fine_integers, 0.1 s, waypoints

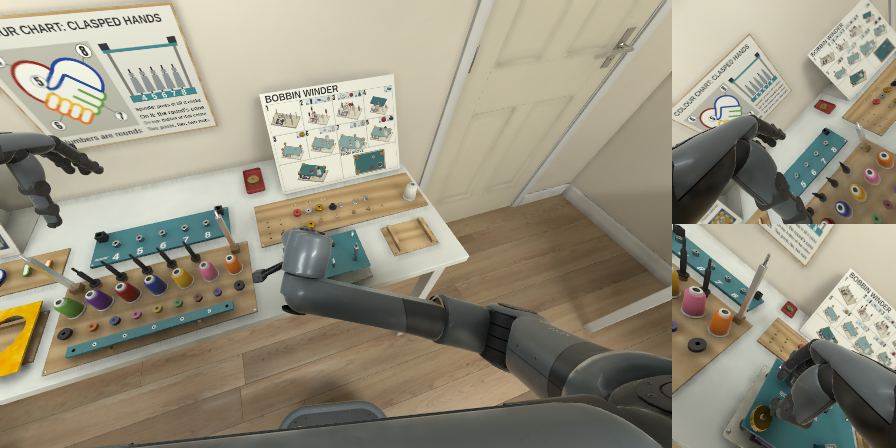R 468 59 70, 0 0 -100, 97 22 0, 27, tips 19 28 123, 26 72 124, 6 72 124, -13 40 67. L 481 398 324, 0 1 -100, -100 -1 0, 96, tips 17 13 122, 29 -106 123, 6 -107 125, -18 -107 121. Base. Head -5 52. Camera 125 -6 645, 61 -5 -79, -9 -100 0
46753,5929,6964,-19571,-24544,-60,2745,1910,2785,12274,2580,7188,12448,560,7172,12420,-1310,4027,6685,48108,39850,32360,-22247,22114,91,9600,1687,1264,12196,2906,-10598,12349,560,-10690,12459,-1799,-10702,12099,0,0,0,-863,9063

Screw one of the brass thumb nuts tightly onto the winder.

45003,5286,6750,-19577,-24472,-28,3511,1510,1985,12374,2624,7189,12447,560,7194,12427,-1319,4055,6686,48097,39855,32338,-22215,22215,2,9600,1685,1264,12196,2906,-10598,12349,560,-10690,12459,-1799,-10702,12099,10,0,-13,-1026,8975
